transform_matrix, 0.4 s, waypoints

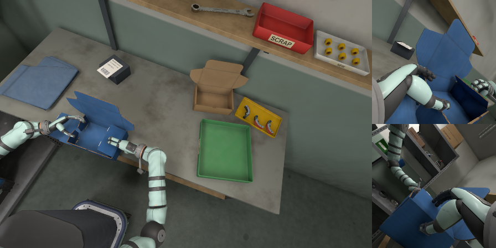R 514 -89 927, 4 73 -68, 5 68 73, 56, tips 13 5 104, 18 74 105, 4 74 105. L 529 101 923, -7 -98 -16, -99 9 -9, 62, tips 15 -3 105, 18 -76 105, 5 -78 105. Base. Camera 336 -354 1757, 43 0 -90, 30 -94 15
right matrix: -0.998 0.046 0.041 0.514 0.061 0.679 0.731 -0.089 0.006 0.732 -0.681 0.927; gripper: 0.056; thumb: 0.013 0.005 0.104; index: 0.018 0.074 0.105; middle: 0.004 0.074 0.105
left matrix: -0.103 -0.992 -0.071 0.529 -0.151 0.086 -0.985 0.101 0.983 -0.091 -0.159 0.923; gripper: 0.062; thumb: 0.015 -0.003 0.105; index: 0.018 -0.076 0.105; middle: 0.005 -0.078 0.105
base: 0.000 0.000 0.000

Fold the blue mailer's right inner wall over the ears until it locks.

right matrix: -0.998 0.053 0.033 0.515 0.062 0.844 0.533 -0.080 0.000 0.534 -0.846 0.917; gripper: 0.055; thumb: 0.013 0.006 0.105; index: 0.018 0.073 0.105; middle: 0.004 0.073 0.105
left matrix: -0.097 -0.993 -0.071 0.529 -0.151 0.086 -0.985 0.102 0.984 -0.084 -0.158 0.920; thumb: 0.013 -0.003 0.104; index: 0.017 -0.077 0.105; middle: 0.003 -0.077 0.105
